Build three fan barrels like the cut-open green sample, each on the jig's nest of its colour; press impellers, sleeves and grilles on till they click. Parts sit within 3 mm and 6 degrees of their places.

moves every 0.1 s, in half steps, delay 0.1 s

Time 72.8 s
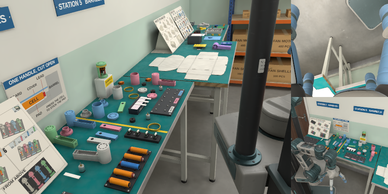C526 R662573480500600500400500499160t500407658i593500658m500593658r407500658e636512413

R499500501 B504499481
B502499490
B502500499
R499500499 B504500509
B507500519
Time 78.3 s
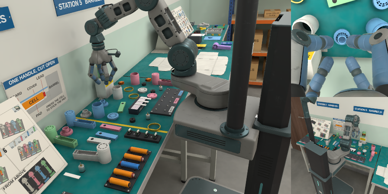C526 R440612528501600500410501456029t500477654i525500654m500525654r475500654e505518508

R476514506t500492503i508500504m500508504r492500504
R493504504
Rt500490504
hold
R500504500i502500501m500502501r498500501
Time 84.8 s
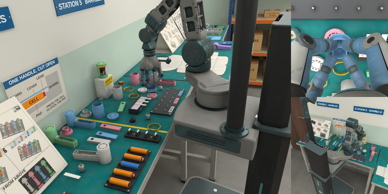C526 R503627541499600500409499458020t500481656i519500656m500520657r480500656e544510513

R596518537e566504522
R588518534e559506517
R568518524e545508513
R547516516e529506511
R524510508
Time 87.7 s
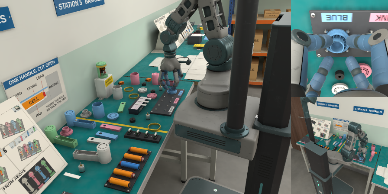C526 R525631548500600500409500459040t500471657i529500657m500530657r471500657e562512519

R416468446500502500500
R408474440500502500500
R408478438500502500500
R407482436
R405484437500502500500
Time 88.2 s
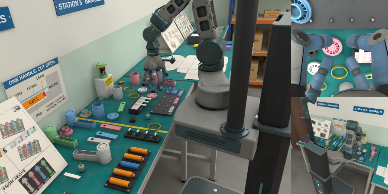C526 R503624533500600500408500460040t500471657i529500657m500530657r471500658e554511513

R405488437
R407490436500502500500
R405490435499502501500
R405492435499502501500
R405494437499502501500
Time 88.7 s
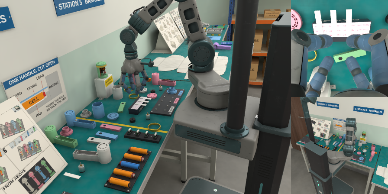C526 R478621516500600500407500462040t500471657i529500657m500530657r471500658e537512510

R405496437500502500500e427520480
R405498437
R407500436500502503500
R405500435500502503500
R405502435500502500500
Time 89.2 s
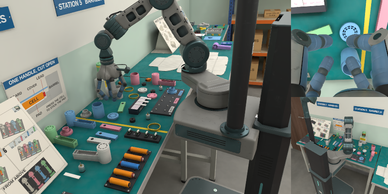C526 R455620502500600500407500464040t500471657i529500657m500530657r471500658e516517504

R404504436500502500500
R404508436500502503500
R405510437500502503500
R408512438500502503500
R405516437501502501500
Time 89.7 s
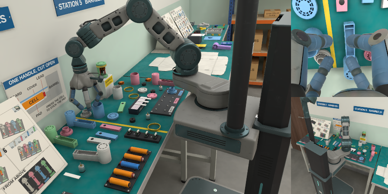C526 R427621483501600500406501466040t500471657i529500657m500530657r471500658e494526493

R408520440501502501500
R416522446500502503500
R435522459500502503500
R455518471
R475510485
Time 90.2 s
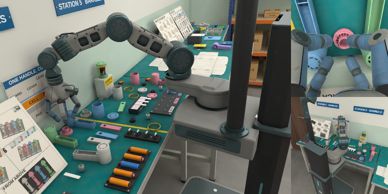C526 R407627469501600500405501468040t500471657i529500657m500530657r471500658e475539481

hold
hold
hold
R499516501
R499530501e496520504
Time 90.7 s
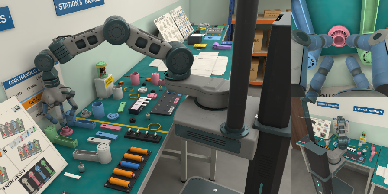C526 R405628468500600500405500468040t500471657i529500657m500530657r471500658e473542479

R500536503
R501532501
R500528500i500500501
R499522499
R500516500
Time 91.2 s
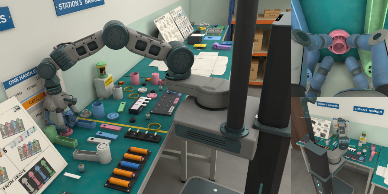C526 R404636468500600500405500468040t500471657i529500657m500530657r471500658e471546479

R503512500t500506500i494500500m500495500r505500500
R503508500t500510500m500490500
R504504502t500505500i494500500r505500500
Rt500505500i494500500m500496500r505500500
R501500501i495500500m500501500r505500500
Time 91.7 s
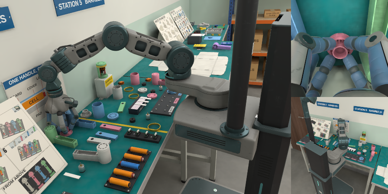C526 R405639469500600500405500468025t500478658i524500658m500522657r476500658e471547479

Rt500508497i490500496m500491496r510500496
Rt500514493i481500489m500478489r519500490
Rt500518489i474500483m500472484r524500485
Rt500512493i481500489m500481490r516500491
R500498500
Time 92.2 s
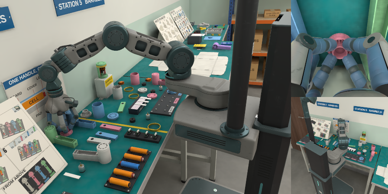C526 R405639469500600500405500468022t500480657i521500657m500521657r480500657e471547480

R500480500m500480490
R504458502
R524448505
R549448512
R574448525500498500500
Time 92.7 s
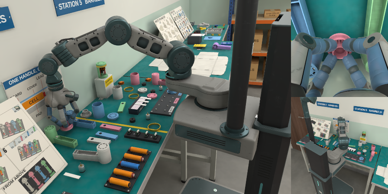C526 R408630469500600500405500468021t500481656i520500656m500521657r481500656e474542480

R592452533t500513494i479500489m501477488r518500490
R601460540499498499500t500515493i477500487m501475486r521500488
R604468546t500517491i474500484m501472483r523500486
R604476549500496497500m501472483
R605484550m501472483
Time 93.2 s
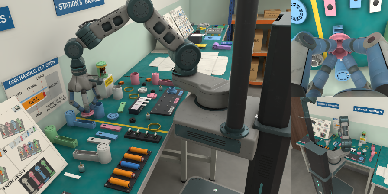C526 R433620479499600500406499466021t500481656i520500656m500521657r481500656e495525490

R604490552m501472483
R604494554499498499500
R602500556499496499500
R602504556
R601508557500498497500
